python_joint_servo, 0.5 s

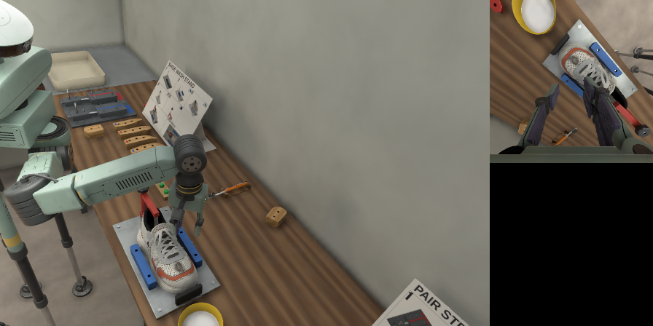R joints 76 109 -72 82 -72 109 117, 674 -284 214, 0 1 -100, -96 26 0, 42. Torso joints 604. Base. Camera 706 -889 916, 12 78 -61, 99 -5 13
arm.servo_j([1.334, 1.903, -1.259, 1.425, -1.257, 1.909, 2.038])
arm.gripper.move(0.042)
torso.move(0.604)
base.move(0.000, 0.000, 0.000)

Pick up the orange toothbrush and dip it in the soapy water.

arm.servo_j([1.125, 1.894, -1.344, 1.425, -1.195, 1.906, 1.576])
arm.gripper.move(0.033)
